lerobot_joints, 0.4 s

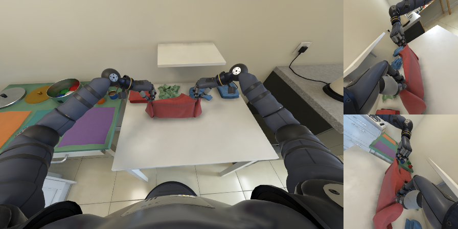R joints 48 42 -38 85 93 -71 -48, 580 -182 205, 6 21 -98, 30 93 22, 0, tips 15 41 125, 22 53 127, 2 49 125, -12 47 122, -28 49 109. L joints 58 37 -56 88 91 -58 -36, 581 75 206, 7 -21 -97, -30 93 -22, 0, tips 16 -38 125, 21 -51 126, 6 -49 126, -12 -47 122, -28 -49 110. Torso joints 739. Base. Camera 125 -5 662, 60 -4 -80, -7 -100 0
{"right_j1.pos": 47.9, "right_j2.pos": 41.7, "right_j3.pos": -38.0, "right_j4.pos": 85.4, "right_j5.pos": 93.4, "right_j6.pos": -71.2, "right_j7.pos": -48.5, "right_grip.pos": 0, "right_thumb_x.pos": 15.2, "right_thumb_y.pos": 41.5, "right_thumb_z.pos": 124.5, "right_index_x.pos": 22.3, "right_index_y.pos": 53.5, "right_index_z.pos": 126.6, "right_middle_x.pos": 2.4, "right_middle_y.pos": 49.1, "right_middle_z.pos": 124.9, "right_ring_x.pos": -12.5, "right_ring_y.pos": 47.4, "right_ring_z.pos": 122.0, "right_little_x.pos": -27.8, "right_little_y.pos": 49.1, "right_little_z.pos": 109.5, "left_j1.pos": 57.9, "left_j2.pos": 36.5, "left_j3.pos": -56.5, "left_j4.pos": 88.2, "left_j5.pos": 91.1, "left_j6.pos": -58.4, "left_j7.pos": -36.1, "left_grip.pos": 0, "left_thumb_x.pos": 15.6, "left_thumb_y.pos": -37.8, "left_thumb_z.pos": 125.1, "left_index_x.pos": 21.4, "left_index_y.pos": -50.5, "left_index_z.pos": 125.7, "left_middle_x.pos": 6.4, "left_middle_y.pos": -49.2, "left_middle_z.pos": 125.8, "left_ring_x.pos": -12.4, "left_ring_y.pos": -47.0, "left_ring_z.pos": 121.9, "left_little_x.pos": -28.1, "left_little_y.pos": -49.4, "left_little_z.pos": 109.5, "t1.pos": 739.0, "forward.pos": 0.0, "left.pos": 0.0, "turn_left.pos": 0.0}

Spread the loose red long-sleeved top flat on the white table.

{"right_j1.pos": 43.3, "right_j2.pos": 43.9, "right_j3.pos": -37.9, "right_j4.pos": 90.2, "right_j5.pos": 91.5, "right_j6.pos": -67.5, "right_j7.pos": -46.2, "right_grip.pos": 0, "right_thumb_x.pos": 20.7, "right_thumb_y.pos": 79.0, "right_thumb_z.pos": 103.7, "right_index_x.pos": 18.8, "right_index_y.pos": 27.8, "right_index_z.pos": 114.1, "right_middle_x.pos": 4.9, "right_middle_y.pos": 39.1, "right_middle_z.pos": 119.2, "right_ring_x.pos": -12.4, "right_ring_y.pos": 48.1, "right_ring_z.pos": 122.0, "right_little_x.pos": -27.1, "right_little_y.pos": 48.7, "right_little_z.pos": 109.6, "left_j1.pos": 54.9, "left_j2.pos": 38.6, "left_j3.pos": -57.7, "left_j4.pos": 92.8, "left_j5.pos": 87.0, "left_j6.pos": -55.4, "left_j7.pos": -31.7, "left_grip.pos": 0, "left_thumb_x.pos": 19.8, "left_thumb_y.pos": -77.2, "left_thumb_z.pos": 102.8, "left_index_x.pos": 18.3, "left_index_y.pos": -26.5, "left_index_z.pos": 113.3, "left_middle_x.pos": 4.8, "left_middle_y.pos": -37.2, "left_middle_z.pos": 119.0, "left_ring_x.pos": -12.4, "left_ring_y.pos": -47.0, "left_ring_z.pos": 121.9, "left_little_x.pos": -28.0, "left_little_y.pos": -49.4, "left_little_z.pos": 109.5, "t1.pos": 739.0, "forward.pos": 0.1, "left.pos": 0.0, "turn_left.pos": 0.0}
